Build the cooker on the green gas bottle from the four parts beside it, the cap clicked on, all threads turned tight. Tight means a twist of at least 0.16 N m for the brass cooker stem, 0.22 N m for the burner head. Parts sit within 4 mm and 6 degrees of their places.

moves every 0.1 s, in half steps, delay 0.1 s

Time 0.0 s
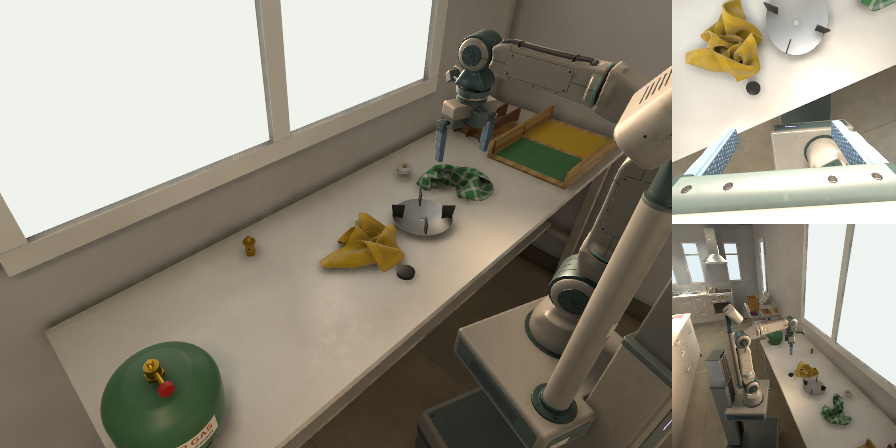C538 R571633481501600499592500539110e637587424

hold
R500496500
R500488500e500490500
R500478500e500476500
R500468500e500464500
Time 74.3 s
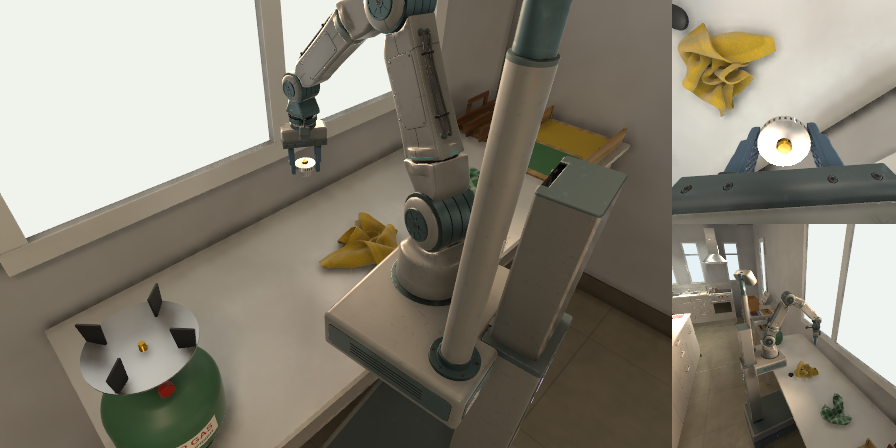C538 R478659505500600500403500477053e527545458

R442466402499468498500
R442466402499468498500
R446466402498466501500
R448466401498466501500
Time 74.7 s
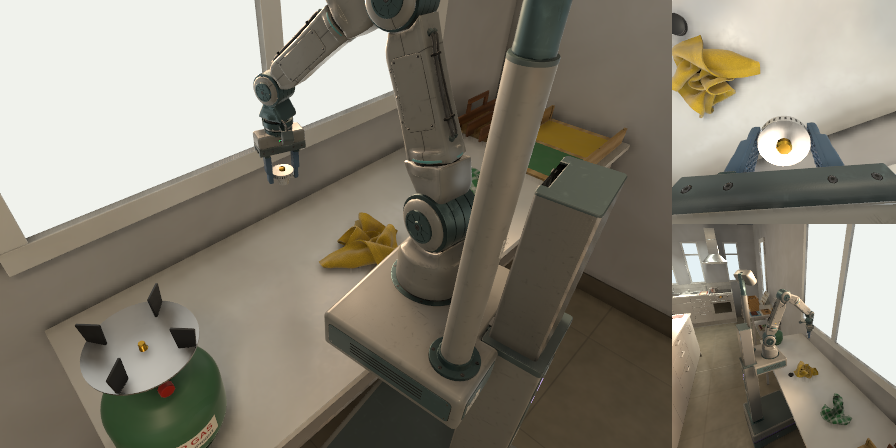C538 R466652485501600501411501455053e527541448

R450468397500468500500
R449468398500468500500
R452470396498468501500
R455470397498468501500
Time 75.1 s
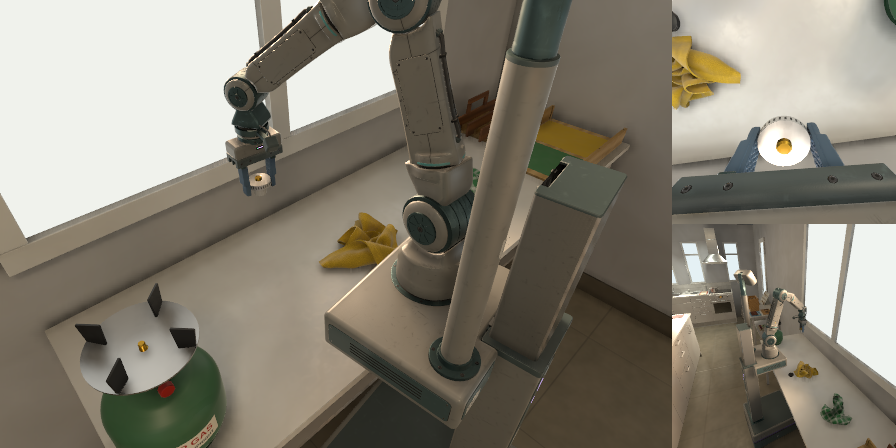C538 R455645463500600501424500435053e527539441

R456472396500468500500
R455472394500468500500
R457474393500466500500
R459476392498466501500e477504481
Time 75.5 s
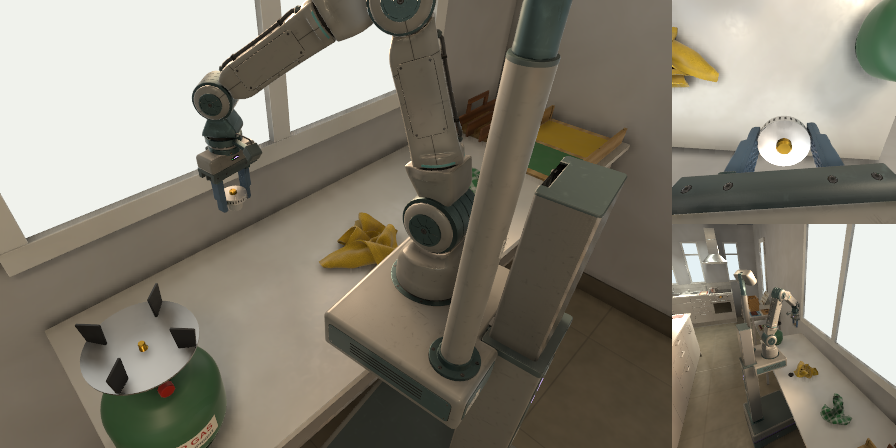C538 R446639441500600501441500419053e525539436

R462478390498468501500
R464480389500468500500
R467482390500468500500
R467484390500468500500
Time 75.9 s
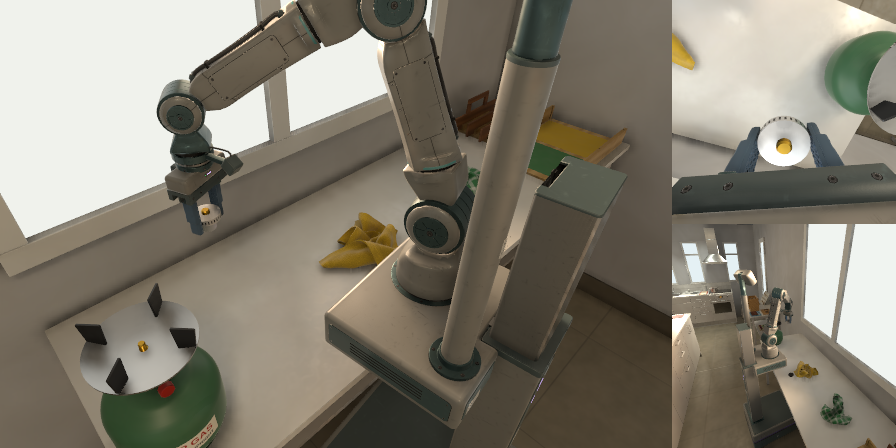C538 R438635418500600501463501407053e519540433

R469488386500468500500
R471492385500468500500
R472500387498468501500
R475508388498466501500
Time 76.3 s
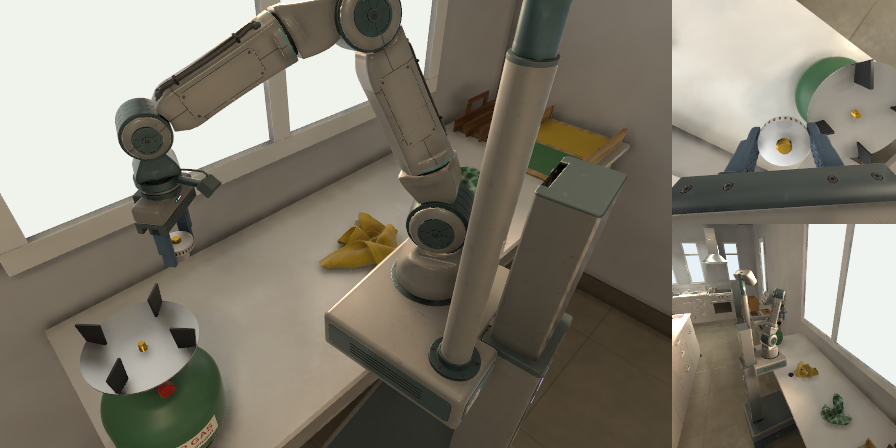C538 R432632394500600501485501401053e510544430

R476524389498466501500
R480538396500468500500
R485548421500474500500
R492550449500480500500
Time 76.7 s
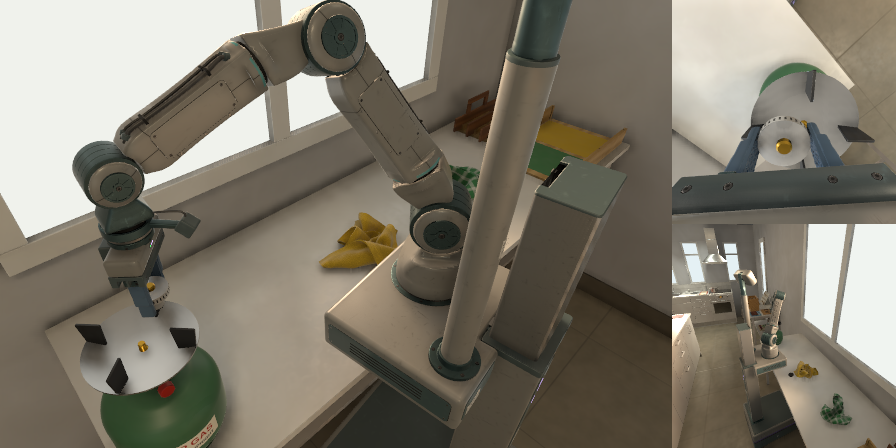C538 R428638372500600500509500400053e496551424

R496544477498484501500
R498534492498488501500
R499524498
R501514497500496500500
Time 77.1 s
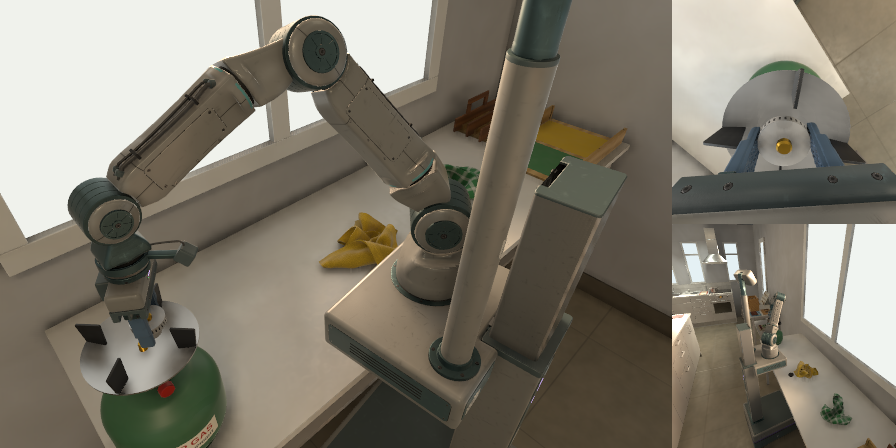C538 R427647367500600500519500402053e490556421

R502506499
hold
hold
hold
R493500500
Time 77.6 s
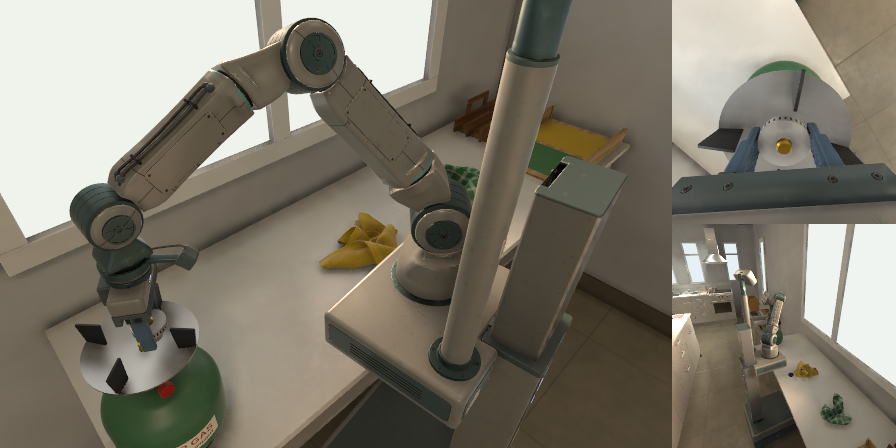C538 R427648367500600500520500402053e489556421

R485502497
R477504497
R477504497
R483506498
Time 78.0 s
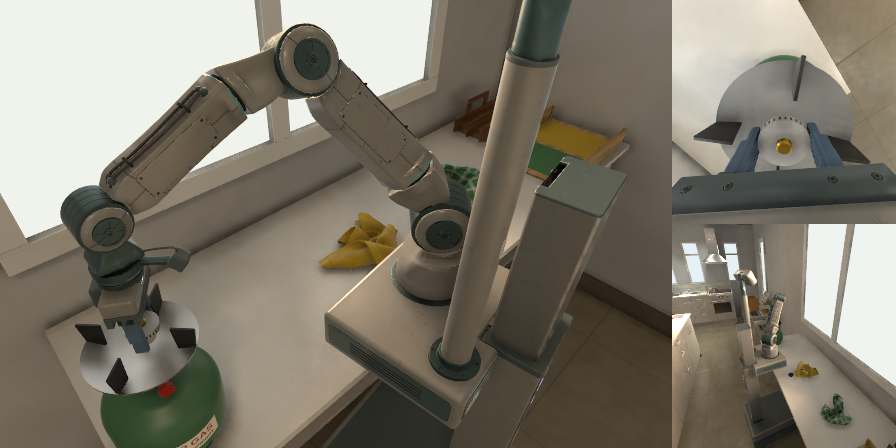C538 R423649367500600500520500402053e487558421

R487506498
R493506500
R497506499
R500510500
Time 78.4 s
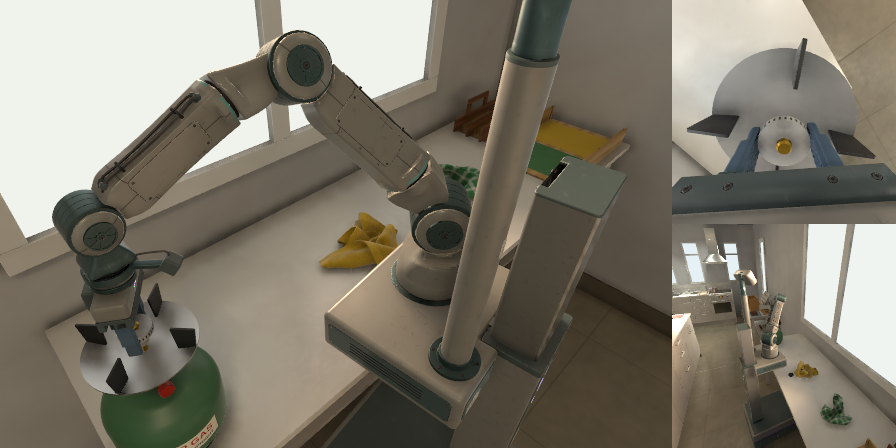C538 R421650366500600500520500402053e484560420

R500512500
R500512500
R500510500
R501506502
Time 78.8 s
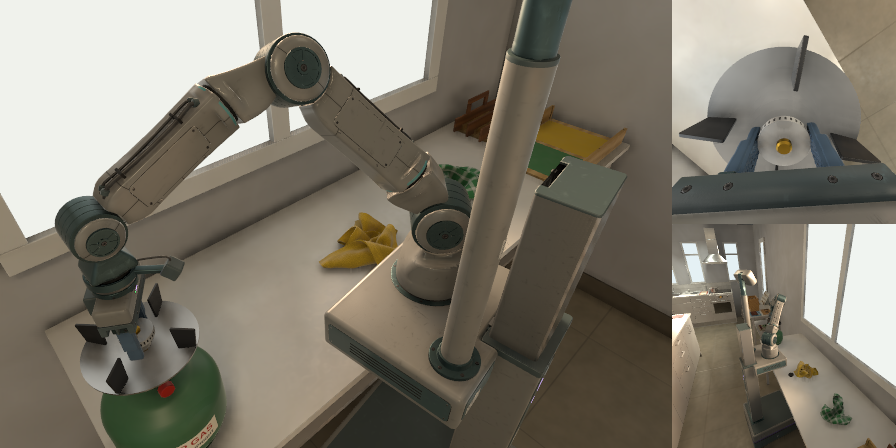C538 R421653366500600500520500402053e483561420

hold
hold
R500504500500524500500
R500504500500552500500
R500502500500580500500
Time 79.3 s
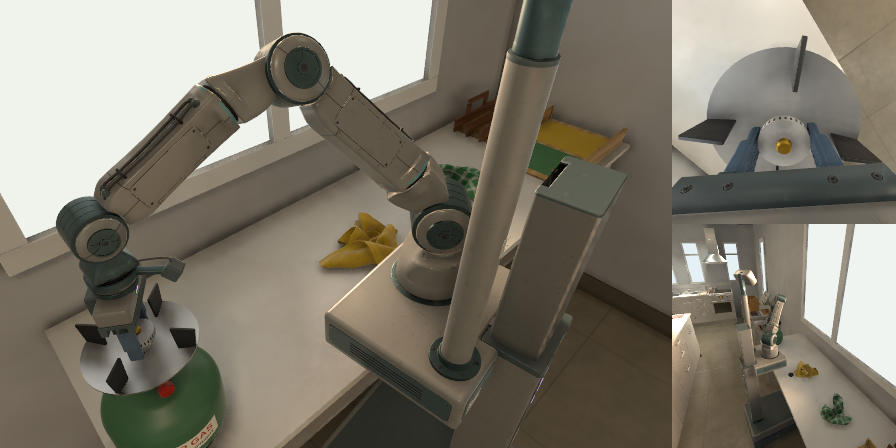C538 R421653366500600500515500401053e484561420

R500502500500600500500e517488469
R500502500498610501500
R500502500498612501500
R500500500498612501500
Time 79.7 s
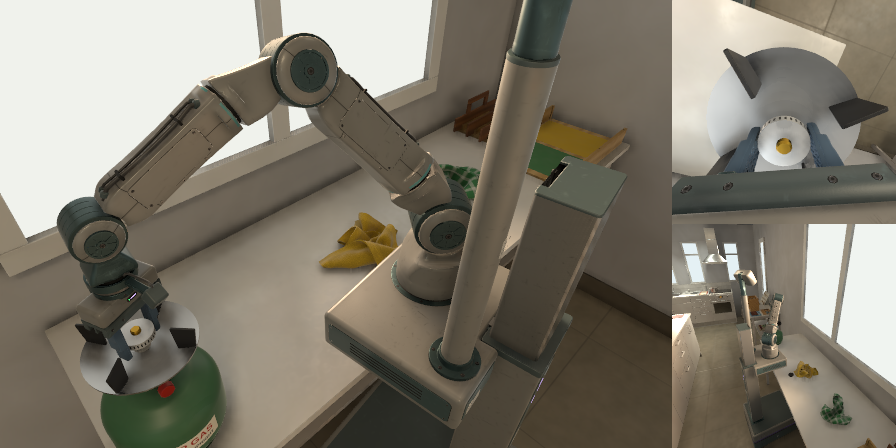C538 R421653366500600500451500413053e487559414

R500500500498612501500
R499500498498612501500
R499498498498612501500
R499498498498612501500
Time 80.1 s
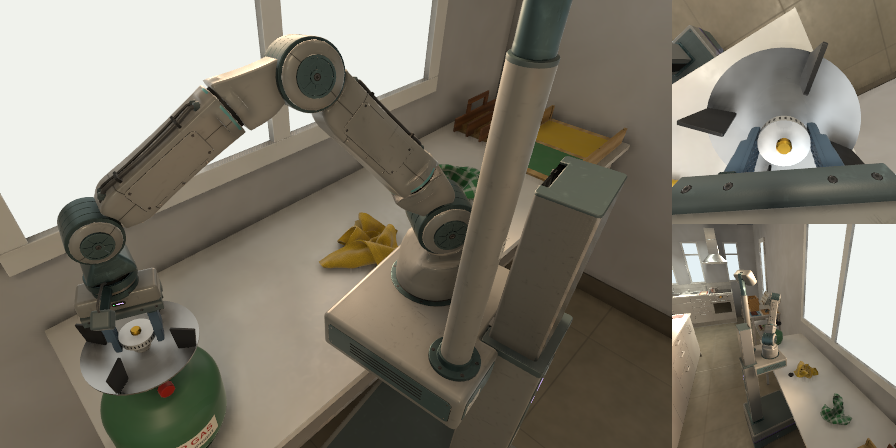C538 R421653366501600501403501475053e489558409

R499498498498610501500
R499498498499610503500
R499498498499610503500e517494469
R499498498498612501500
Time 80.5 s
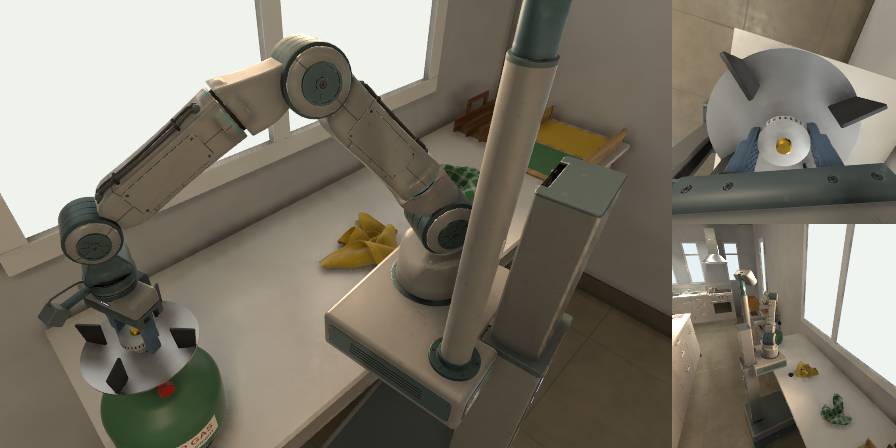C538 R421653366501600500415500552053e491557403

R499498498498612501500
R499498498499610503500
R499498498499610503500
R499498498498612501500
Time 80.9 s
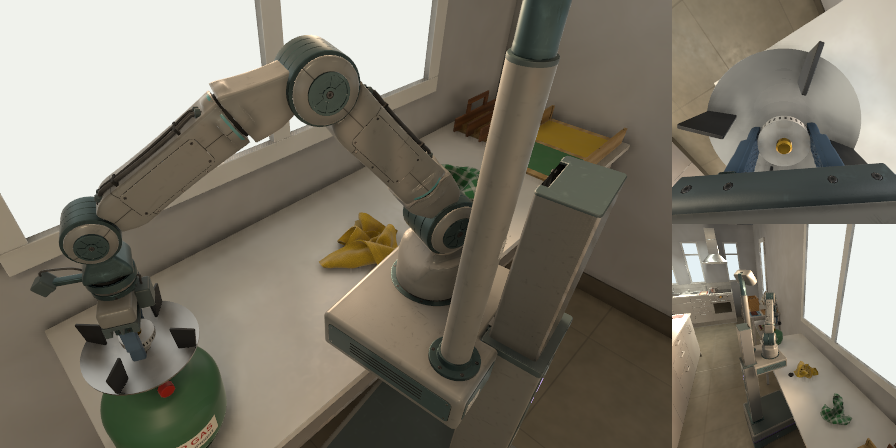C538 R421653366500600500478500597053e494556398

R499498498498612501500
R499498498498610501500
R499498498498610501500e513502470
R499498498498612501500
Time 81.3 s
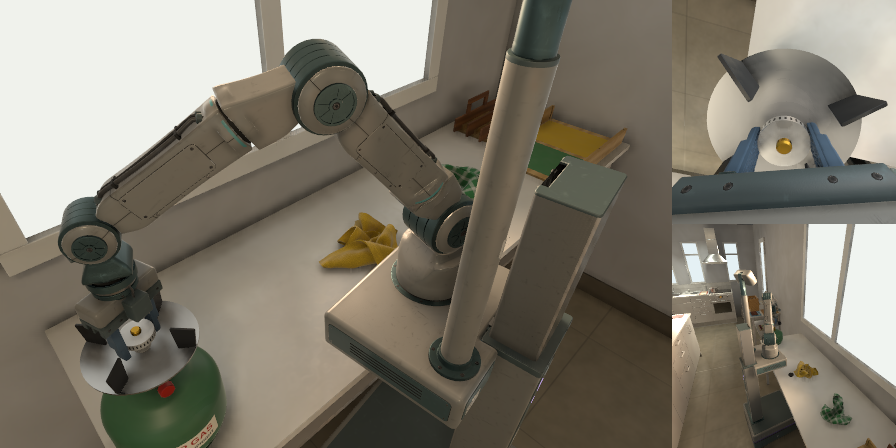C538 R421653366500600501555499584053e496557393

R499498498498612501500
R499498498497610502500
R499498498497610502500
R499498498498610501500
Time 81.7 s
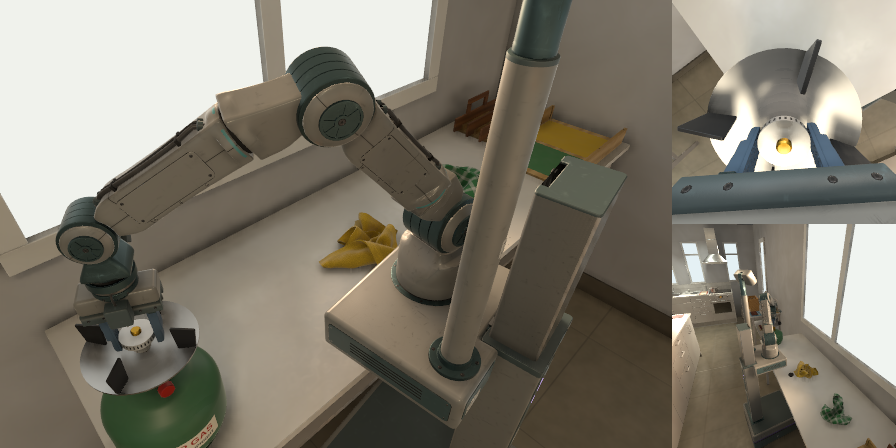C538 R421654366501600500598499519053e498558387

R499498498499610503500
R499498498499600503500
R499498498498584501500e510510473
R499496498498552501500
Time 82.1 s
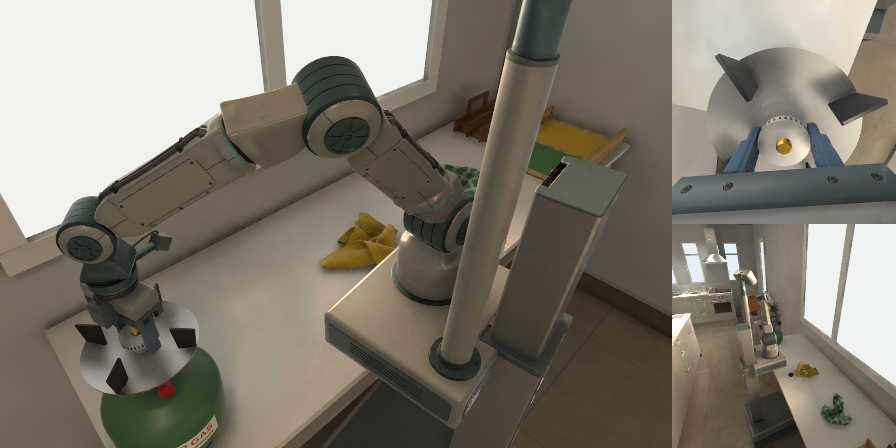C538 R421654366500600500584500446053e500559381

hold
hold
hold
R500500500500500500500
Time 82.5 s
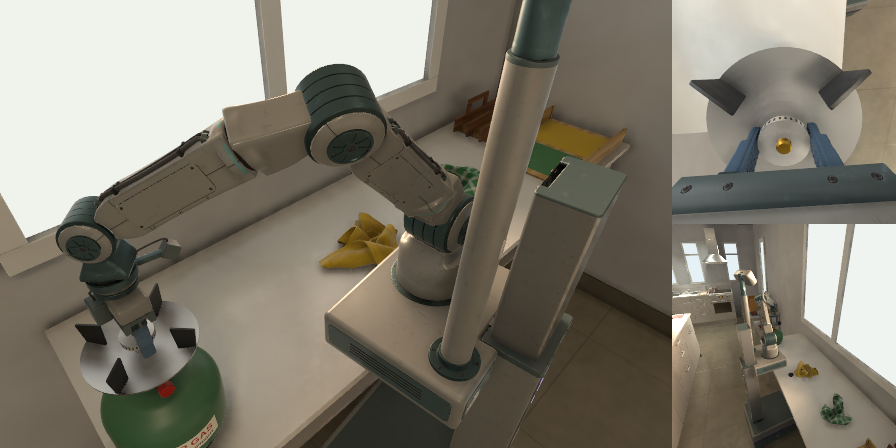C538 R421654366500600500569500428053e501560379

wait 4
R500500500500500500500
hold
hold
R500498500500476500511
